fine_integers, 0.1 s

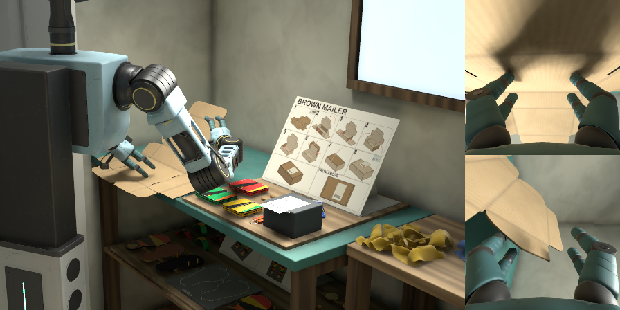R 652 -153 1001, 78 62 -1, 1 1 100, 92, tips 18 -57 131, 19 51 132, -19 51 132, -19 -51 132. L 569 74 881, 58 -41 -70, 57 82 0, 83, tips 18 49 131, 19 -50 130, -19 -50 131, -19 50 131. Base. Camera -1335 -969 1561, 90 34 -28, 35 -93 2
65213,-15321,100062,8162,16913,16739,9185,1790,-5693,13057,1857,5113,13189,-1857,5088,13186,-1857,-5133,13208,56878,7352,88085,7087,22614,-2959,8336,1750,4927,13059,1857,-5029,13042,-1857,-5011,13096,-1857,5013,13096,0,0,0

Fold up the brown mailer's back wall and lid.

62061,-12487,102698,6544,17202,18700,4825,1890,-3393,13257,1857,2213,13089,-1857,2188,13086,-1857,-2233,13108,57005,7421,86938,7157,22654,-2967,8512,1941,5121,13159,1857,-5063,13104,-1857,-5063,13104,-1857,5064,13104,18,-7,4
